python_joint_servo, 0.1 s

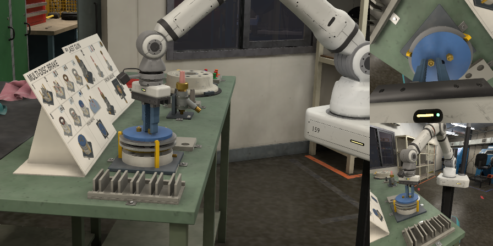R joints 17 44 85 0 50 155, 652 -185 108, 1 -1 -100, 14 -99 1, 20. Torso joints 585. Base. Camera 1468 1197 545, -54 -80 -25, -83 55 2
arm.servo_j([0.302, 0.774, 1.477, -0.004, 0.880, 2.700])
arm.gripper.move(0.020)
torso.move(0.585)
base.move(0.000, 0.000, 0.000)

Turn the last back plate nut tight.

arm.servo_j([0.301, 0.777, 1.472, -0.009, 0.886, 2.156])
